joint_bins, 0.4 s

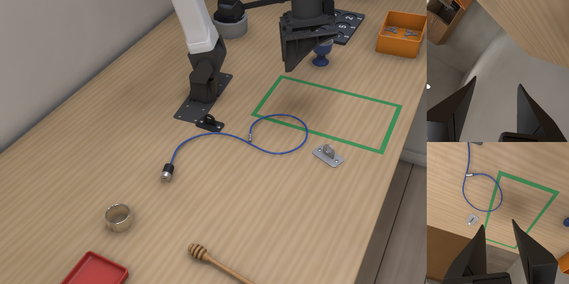R joints 11 -15 114 73 99 -14, 255 -299 136, 15 -12 -98, -39 90 -17, 50. L joints -8 -49 171 -21 83 28, 353 297 119, 98 1 -18, -9 87 -48, 75. Camera 464 -1048 644, -34 65 -68, 91 41 -6

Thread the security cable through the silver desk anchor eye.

158 109 178 111 164 52 119 128 128 128 128 128 128 255
